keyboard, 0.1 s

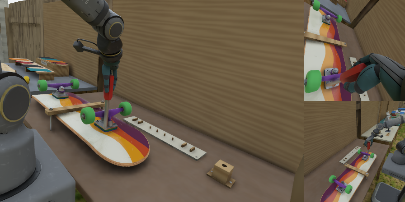R -126 143 585, 0 100 0, 3 0 100, 32, tips 12 17 104, 18 62 106, 3 62 105. Base. Camera 377, 4 28 96, 99 -14 0

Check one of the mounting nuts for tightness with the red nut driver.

> x8 thumb 1 3 0 index -1 -2 0 middle 0 -2 0
